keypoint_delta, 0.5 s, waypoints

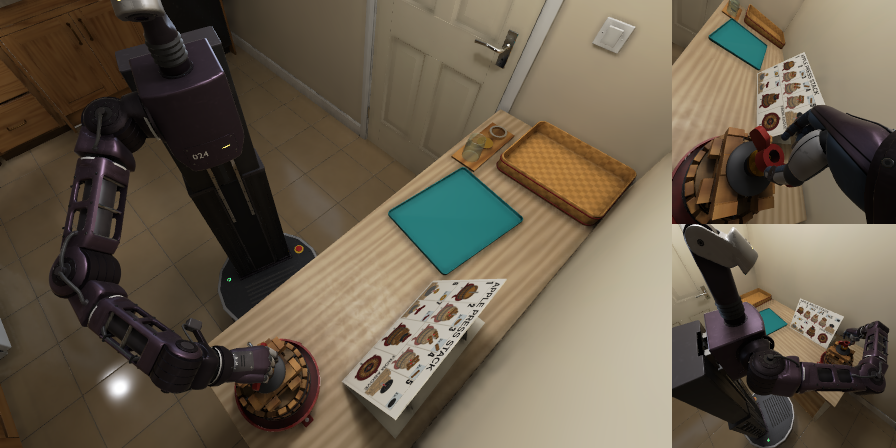R -172 761 140, 0 100 0, 98 0 21, 27, tips 13 12 104, 12 67 106, 6 36 62, -8 34 56, -18 33 50. Base. Camera 1066, -2 85 53, 100 2 0

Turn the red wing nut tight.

R498510500496500499504500501t500499500i500501500m500500500r500500500l500500499 B500500500
